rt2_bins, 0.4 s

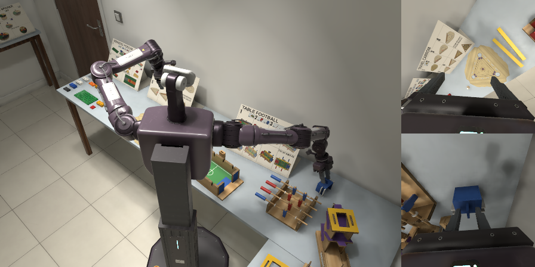R 258 -740 87, -30 -30 -91, 72 -70 0, 34. L 629 197 431, 42 -2 -91, -90 -5 -42, 110. Base. Camera -909 -235 1446, 73 10 -68, 12 -99 -2

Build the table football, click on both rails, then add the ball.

0 126 126 122 128 128 129 176 128 128 128 128 128 128 0 128 128 128
